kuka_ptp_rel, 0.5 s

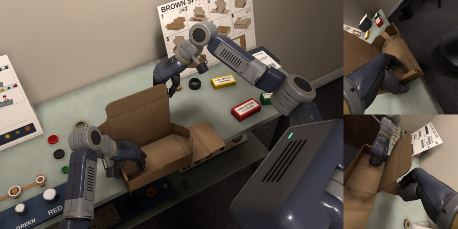R joints 21 90 -66 47 101 -82 -46, 629 -92 970, -1 0 -100, 31 95 0, 0, tips 15 40 124, 21 52 126, 3 51 125, -12 47 122, -27 49 110. L joints 31 62 -60 73 80 -89 -57, 524 111 821, 1 9 -100, 0 100 9, 63, tips 15 -8 124, 21 -85 126, 4 -86 126, -12 -86 122, -28 -88 109. Torso joints 468. Base. Camera -47 258 1758, 57 -31 -76, -50 -87 -2

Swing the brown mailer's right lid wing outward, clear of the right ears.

R: PTP_REL {A1 7.61, A2 0.45, A3 -4.42, A4 15.37, A5 -7.12, A6 9.28, A7 26.70}
L: PTP_REL {A1 -0.05, A2 0.16, A3 0.09, A4 0.01, A5 0.09, A6 -0.13, A7 0.11}
L: GRIP(65.4)
SET_torso({t1 -1.5})
